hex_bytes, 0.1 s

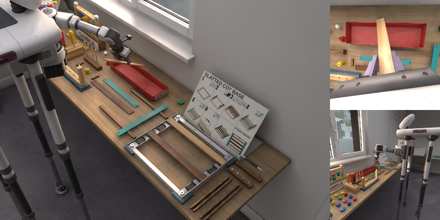R -225 1083 1584, 21 91 35, 84 2 -54, 37. Base. Camera 1310, 0 68 73, 100 0 0

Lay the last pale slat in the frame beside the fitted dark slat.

800800800800800800FFF7C7702800
